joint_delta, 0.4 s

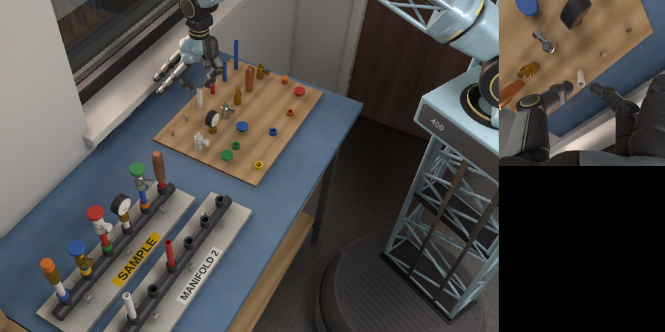R joints 58 60 -12 79 19 41 -58, 400 -724 110, 4 -2 -100, 94 -35 5, 30, tips 0 -28 176, 30 123 159, 0 26 178, -30 125 157. Torso joints 709. Base. Camera 1024 362 1154, -40 -52 -75, -81 59 2

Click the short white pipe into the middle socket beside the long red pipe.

R499524496491514487490501t500500500i500503497m500500500r500499500 B500500500
